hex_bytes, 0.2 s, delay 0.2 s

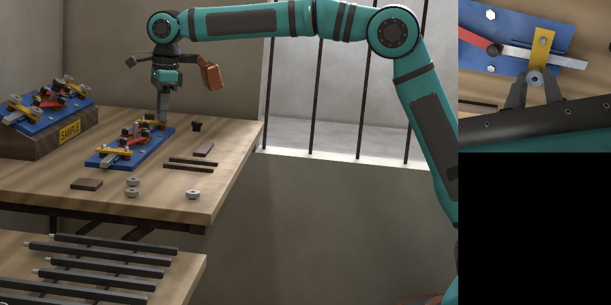R -144 396 1912, -1 100 0, -28 0 96, 25. Camera 447, 2 24 97, 100 -7 0

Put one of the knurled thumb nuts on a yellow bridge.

7FD807800800800800A4A
